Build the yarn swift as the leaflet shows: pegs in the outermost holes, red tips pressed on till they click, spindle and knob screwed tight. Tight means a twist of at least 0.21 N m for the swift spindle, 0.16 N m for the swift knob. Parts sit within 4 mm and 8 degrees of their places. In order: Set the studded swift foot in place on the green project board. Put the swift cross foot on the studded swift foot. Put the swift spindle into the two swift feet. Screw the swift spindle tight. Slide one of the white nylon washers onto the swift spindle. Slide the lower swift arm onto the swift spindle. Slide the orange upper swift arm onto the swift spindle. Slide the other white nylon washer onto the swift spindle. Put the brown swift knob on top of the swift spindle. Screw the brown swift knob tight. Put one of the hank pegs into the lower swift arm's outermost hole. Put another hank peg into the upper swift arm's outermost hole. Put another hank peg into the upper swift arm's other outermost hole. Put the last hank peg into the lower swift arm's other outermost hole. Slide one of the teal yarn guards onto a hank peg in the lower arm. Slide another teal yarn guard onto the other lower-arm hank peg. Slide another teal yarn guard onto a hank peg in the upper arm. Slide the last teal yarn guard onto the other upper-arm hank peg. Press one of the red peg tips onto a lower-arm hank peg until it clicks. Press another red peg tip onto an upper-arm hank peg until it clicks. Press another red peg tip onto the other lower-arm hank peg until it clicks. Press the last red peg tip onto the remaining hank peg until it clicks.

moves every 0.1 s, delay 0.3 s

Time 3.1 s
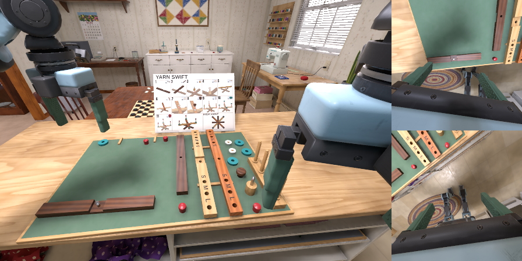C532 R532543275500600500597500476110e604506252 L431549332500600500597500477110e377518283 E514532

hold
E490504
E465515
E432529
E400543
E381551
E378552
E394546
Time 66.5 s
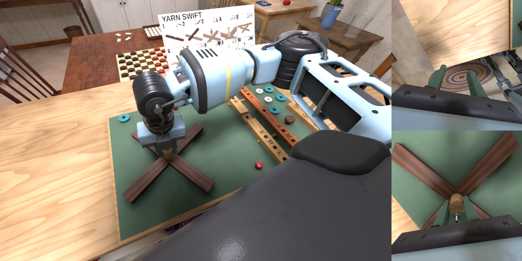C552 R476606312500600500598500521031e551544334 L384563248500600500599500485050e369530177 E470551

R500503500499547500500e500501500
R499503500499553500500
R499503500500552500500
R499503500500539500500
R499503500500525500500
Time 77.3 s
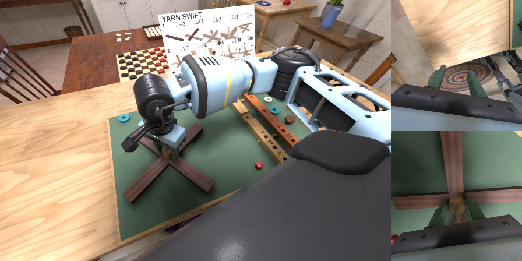C552 R476607312500600499405500531046e551551334 L384563248500600500599500485050e369530176 E470551

R500499500500449500500
R500499500501449500500
R500500500500449500500
R500500500500449500500
R500500500500449500500
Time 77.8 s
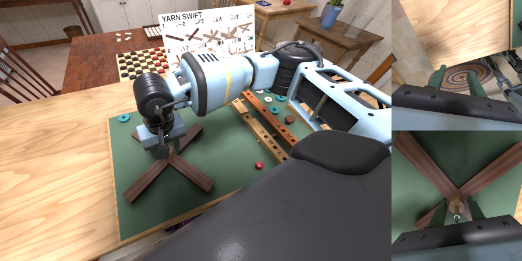C552 R476607312500600499420500439046e551548334 L384563248500600500599500485050e369530177 E470551

R500500500500449500500e499496500
R500500500500449500500
R500500500500449500500
R500500500500449500500
R500500500500449500500e499496500
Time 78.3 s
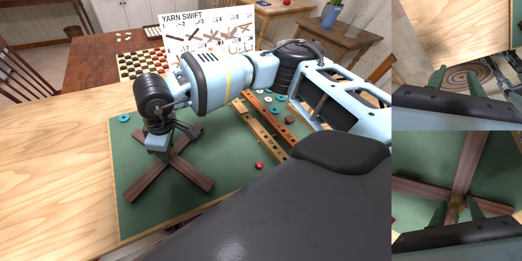C552 R476607312500600500505500400046e551547334 L384563248500600500599500485050e369530177 E470551

R500500500500452500500
R500500500500470500500
R500500500500490500500
hold
R500500500500500500460
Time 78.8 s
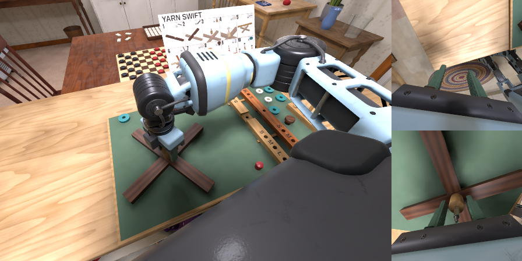C552 R476607312500600500582500443046e551546334 L384563248500600500599500485050e369530177 E470551

R500500500500500500460
R500500500500500500460
R500500500500500500469
hold
hold
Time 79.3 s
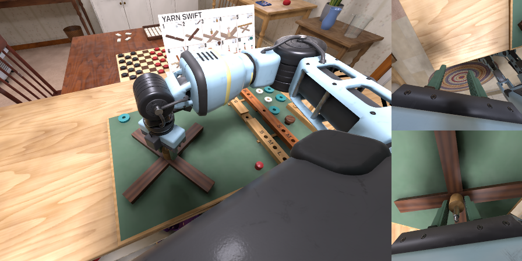C552 R476607312500600500584500446031e551546334 L384563248500600500599500485050e369530177 E470551

R500500500500522500500
R500501500500544500500
R500501500500551500500e500501500
R500502500500551500500
R500502500500551500500
R500503500500551500500
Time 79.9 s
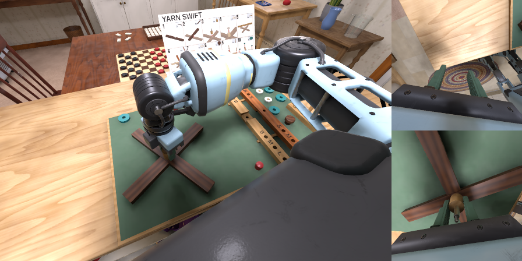C552 R476607312500600500555500416030e551547334 L384563248500600500599500485050e369530177 E470551

R500503500500551500500
R500503500500551500500e501502500
R500503500500552500500
R500503500500552500500
R500503500500551500500
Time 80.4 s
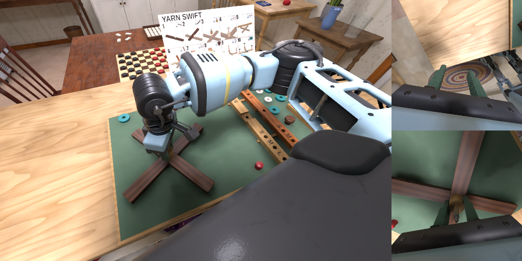C552 R476607312500600500462500407030e551548334 L384563248500600500599500485050e369530177 E470551

R500503500500549500500
R500503500500537500500
R500500500500498500500
hold
hold
